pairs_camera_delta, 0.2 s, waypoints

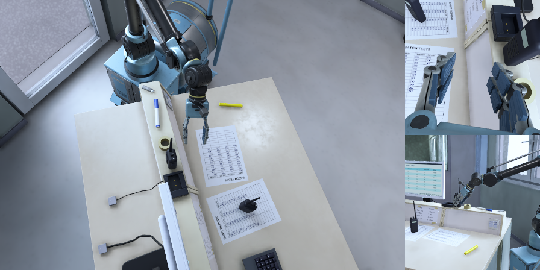R -30 11 1114, -6 90 44, -99 -1 -12, 62. Camera 1983, 12 -40 -91

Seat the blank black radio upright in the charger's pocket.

position x=-48 y=-12 z=-14 rotation rx=+0.1 ry=-1.9 rz=-4.7
